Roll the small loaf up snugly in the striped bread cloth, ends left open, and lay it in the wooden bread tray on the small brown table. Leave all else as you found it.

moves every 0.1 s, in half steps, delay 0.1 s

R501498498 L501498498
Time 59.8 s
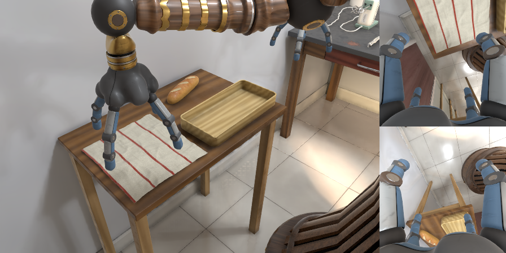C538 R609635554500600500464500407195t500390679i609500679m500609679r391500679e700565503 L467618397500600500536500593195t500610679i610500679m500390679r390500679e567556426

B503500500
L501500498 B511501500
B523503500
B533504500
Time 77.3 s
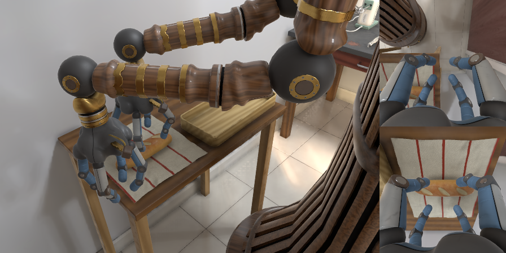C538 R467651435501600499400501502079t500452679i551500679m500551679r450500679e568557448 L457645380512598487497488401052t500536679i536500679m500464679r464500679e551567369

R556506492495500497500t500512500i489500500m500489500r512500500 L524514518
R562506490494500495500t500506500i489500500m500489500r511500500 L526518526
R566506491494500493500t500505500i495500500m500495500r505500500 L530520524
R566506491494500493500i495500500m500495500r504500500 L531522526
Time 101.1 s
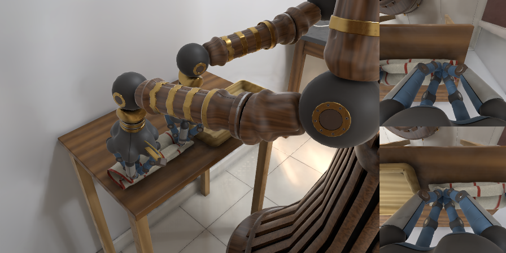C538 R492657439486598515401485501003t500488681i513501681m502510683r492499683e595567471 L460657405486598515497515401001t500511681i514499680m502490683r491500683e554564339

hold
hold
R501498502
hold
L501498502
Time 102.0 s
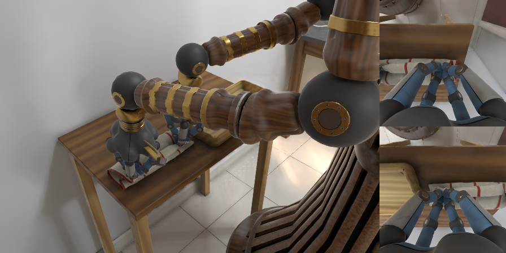C538 R492657439486598515401485501003t500488681i513501681m501510683r492499683e595567471 L459657406486598515497515401001t500511681i514499680m502490683r491499683e554564339

hold
hold
R495506491 L509506508
R489512483 L513514515
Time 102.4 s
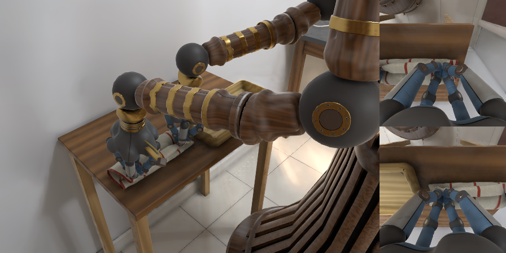C538 R492657439486598515401485501003t500488681i513501681m501510683r492499683e595567470 L460657406485598515497515401001t500511681i514499680m502490683r491499683e555564339

R486514479 L511514517
R485512484r511501495 L506508519
R484504496 L497500520
R486492510 L491492519
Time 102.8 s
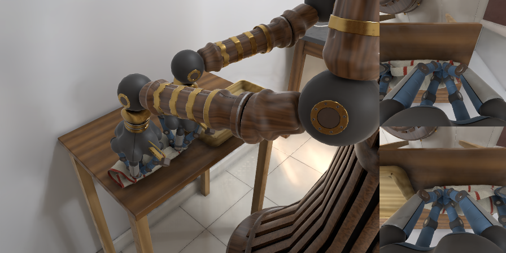C538 R488660435486598515401485501003t500487681i513501682m501510683r491499683e591566465 L461660409485598515497515401001t500511681i514499680m502490683r490500684e554565342

R488486516 L491488517
R489486518 L490486515
R489488518 L488486516
R486488517 L486488517
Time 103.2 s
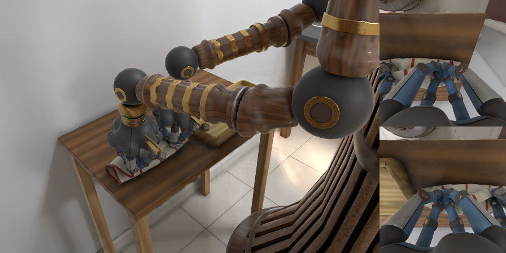C538 R485657439486598515401485501003t500488681i513501682m501510683r491500683e590566465 L458657413486598515497515401001t500511681i514499680m501490683r491500683e554566348

R486490517 L486490517
R487492519 L486492517
R487494519 L487494519
R488494516 L490496515
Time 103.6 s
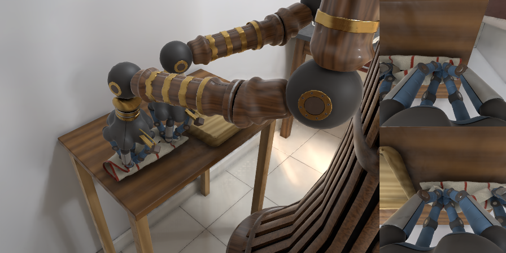C538 R481656442486598515401485501003t500488681i513501682m501510683r491499683e588565464 L454656416486598515497515401001t500511681i514499680m502490683r491500683e553567356

R493496511 L497496509
L501498502
hold
hold
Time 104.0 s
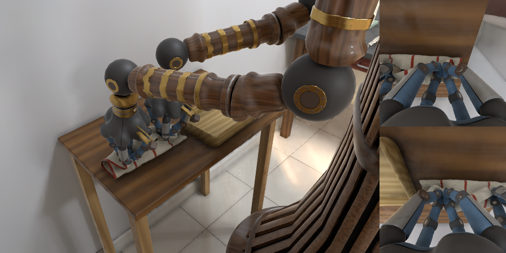C538 R480655444486598515401485501003t500488681i513501682m501510683r491499683e587565464 L453656418486598515497515401001t500511681i514499680m502490683r491500683e553567358

R509486510 L496482499498500499500
R514472521498500499500 L490466501497500497500
R513460530497500497500 L481454508497500497500
R508454539497500497500 L473448516
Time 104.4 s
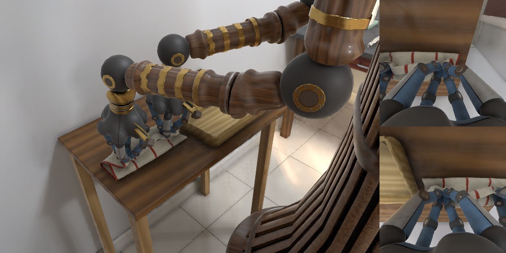C538 R481651447486598514401486501003t500488681i513501682m501510683r491499683e590566467 L451651418487598514497514401001t500511681i514499680m502491683r491500683e553567364

R490454543 L469450528498500499500m498513494
R472456546 L463456538e485486617
R460464547t500509495i489499494m499487494r512501494 L458468548
R454474549t500508496i490499495m499488495r511500495e461490468 L455480553
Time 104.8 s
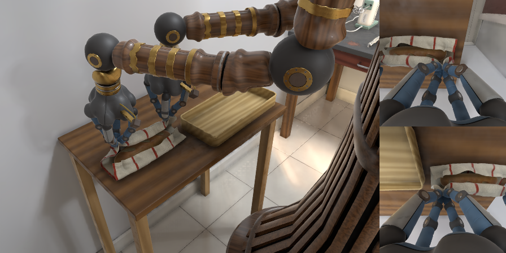C538 R476641457487598512401487501003t500488681i513501681m501510683r492500683e587565467 L442640426489598514497513401001t500511681i514499680m502491683r490500684e550564386

R453490553 L451494552
R454504549 L451506554
R453514552r511501495 L455514551
R454520549 L456520550
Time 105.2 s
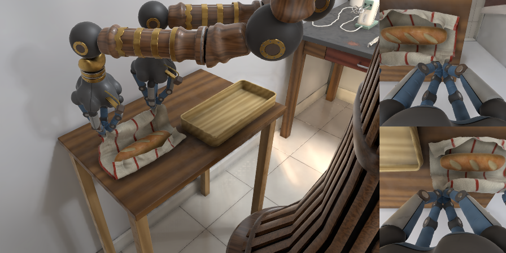C538 R465641469488599512401488501002t500488681i513501682m501509683r491499683e578563461 L431642437489599513497513401001t500511681i514499680m502491683r490500684e539558404

R459528545 L461530545
R464538540 L466536539
R468544534i489499494m499488494r512501494 L470542534
R474546531t500509496i488499494r513501494 L474544531
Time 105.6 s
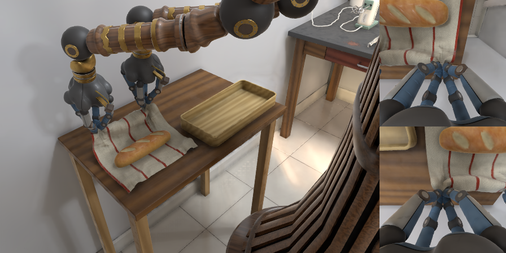C538 R457648478488599513401488502002t500488681i513501682m501509684r491499683e566559459 L423649446489599513497512401001t500511681i514499680m502491683r490500684e527550412

R478544525m499487494 L480544525
R481540520 L485540521
R486536515t500509495 L490534515
R491532511 L493528512
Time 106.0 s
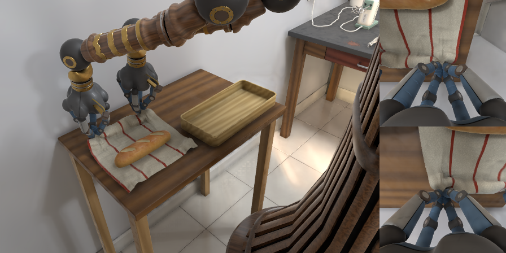C538 R451659484488598513401488502003t500488681i513501682m501510684r491500683e557555460 L417660451489599512497512401001t500511681i514499680m502491683r490500684e516545414

R494526508 L495524510
R496522507 L495520506
R499512502m499487494 L499510504
Rt500509496i489499495m499488495r512501495
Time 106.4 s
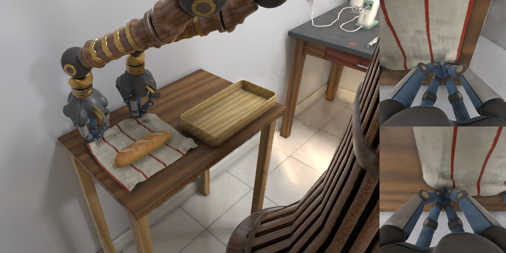C538 R449665485488598513401487502003t500488681i513501682m501510684r491499683e553553461 L416665453488599513497512401001t500511681i514499680m502491683r490500684e509541413

L504496499
hold
R502498501i489499494
hold
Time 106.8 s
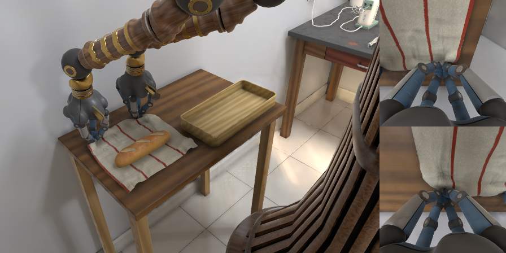C538 R450665485488598513401487501003t500488682i513501682m502510684r491500683e553553461 L416665453488598513497512401001t500511681i514499680m502491683r490500684e509541413

Rm498487494 L504498499
hold
hold
hold
R504496501t500503498i495499497m498493497r506500498 L503496497t500494496i493501496m498510495r511500495
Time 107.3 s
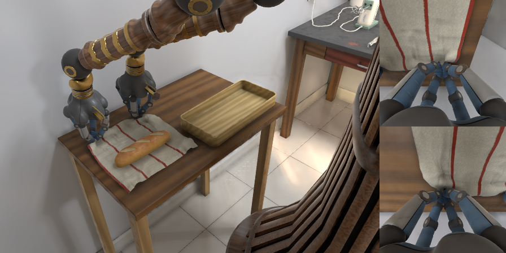C538 R450665485488598513401487501003t500488681i513501682m502510684r491500683e553553461 L416665453488598513497512401001t500511681i514499680m502491683r490500684e509541413

R503496503t500479502i519499501m498519503r480500504 L499496496t500506498i504501498m498495498r497500499
R504498505t500454501i544499500m498548499r451500500 Lt500520498i519501499m498480499r481500497
R504498505t500449498i548500499m499552497r444500495 L498494499t500517498i522500500m498475498r475500496
R504496505t500467496i534500497m500538495r457500493 Lt500518500i518500500m499474500r477500497
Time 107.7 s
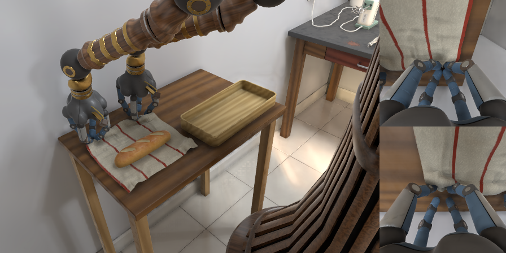C538 R450664487488598513401487501091t500442681i553500681m500552683r447500682e554554461 L415664453488598513497512401036t500529679i531500679m500473681r474500680e508541413

R506498505t500480495i521500497m500522495 L499494498t500509500m500487498
R505496503t500493498 L499496498i503500500m500495498
R503496503t500498499m500506498 L498496499i501500500
R503496503 L499494498
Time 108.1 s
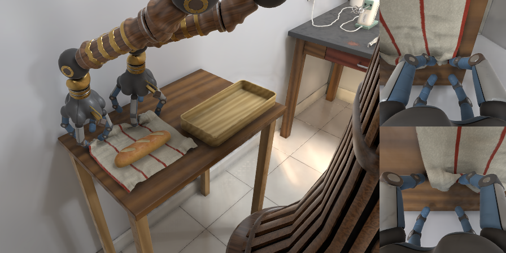C538 R450664488488598513401487501116t500431678i567500679m500567679r433500679e554554462 L414664453488598513497513401051t500536679i536500679m500464679r464500679e506540412

R503496503t500502501 L499492496
R503488503 L501484496
R502478501 L501472496
R504470499e497498490 L501464496e513500515
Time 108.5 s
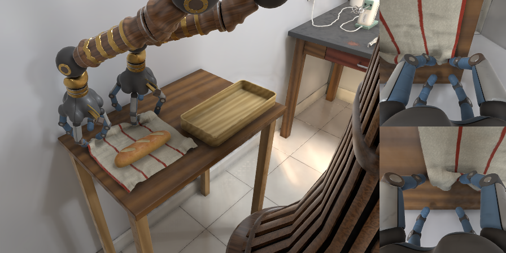C538 R450661488487598513401487501116t500432679i567500679m500568679r433500679e556555462 L413660452488598513497512401052t500536679i536500679m500464679r464500679e508541413

R504466501 L498460494
R502464499 L502458491
R503464497499502498500 L504458486498500499500
R505466488 L511464474497500497500
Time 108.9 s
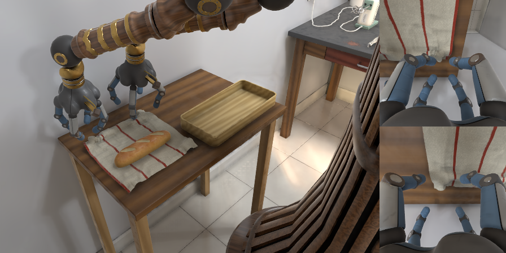C538 R450654488488598513401487502115t500433679i567500679m500568679r433500679e558555460 L413652450488599512497512401052t500536679i536500679m500464679r464500679e515543416

R506468479498500499500 L519470459496500495500
R508476471498500499500 L528480448494500495500
R510484462497500497500 L534490444494500493500
R513492459497502497500 L535496442494500493500
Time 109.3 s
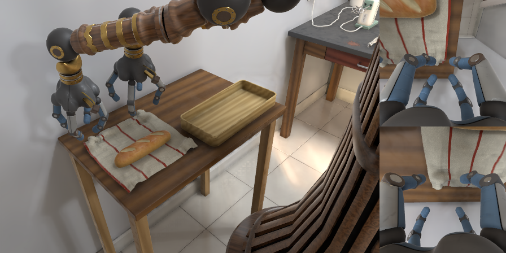C538 R452649481489599511401489502116t500433679i567500679m500568679r433500679e560556458 L418648440492599509497509400052t500536679i536500679m500464679r464500679e522548412

R512498457497502497500 L535496442492500494500e519516486
R512500457497500497500 L535494442491500492500e517514487
R512498455497500497500 L535494444493500492500e516514483
R512498455495502497500 L533496442494500493500e515514481
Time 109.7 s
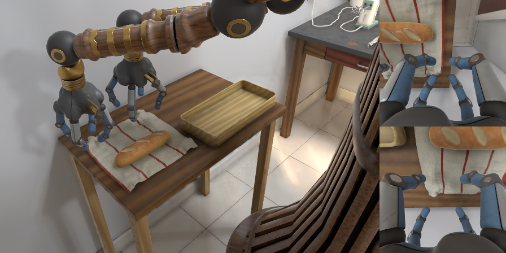C538 R454649472492599509400491503116t500433679i567500679m500568679r433500679e562557456 L425647426497600504498504400052t500536679i536500679m500464679r464500679e529553408

R512498455495502497500 L535496442494500493500
R514500456496500495500 L535494442491500492500
R512500457496500495500 L535494444491500492500
R512498455495502497500 L534494444494500493500
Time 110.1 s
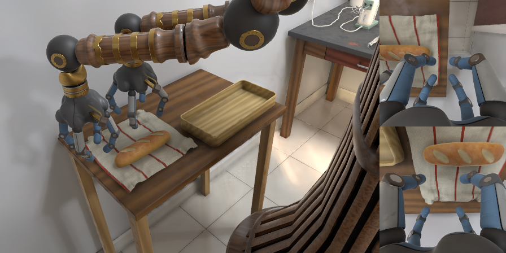C538 R456649461495600506400494505116t500433679i567500679m500568679r433500679e562556453 L433646413501600498498498400052t500536679i536500679m500464679r464500679e534557402

R512498457495502497500 L533494442494500493500
R512498457 L535494444494500493500
R512498457497500497500 L535494444493500492500
R512498457495500497500 L535494444491500492500e511508480
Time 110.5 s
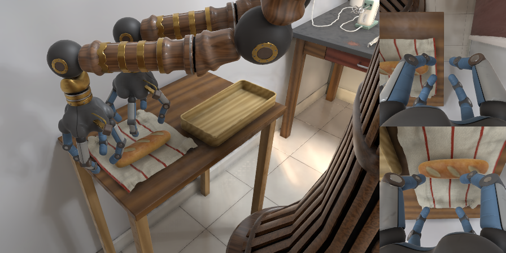C538 R459649451497600504400497506116t500433679i567500679m500568679r433500679e563556451 L440644400506600494497494400052t500536679i536500679m500464679r464500679e539561394

R512498457495502497500 L534496444492500494500e513508480
R511498459497502497500 L533496449494500493500
R510498464497500497500 L528494454496500493500
R510498470497500497500 L521494465496500495500
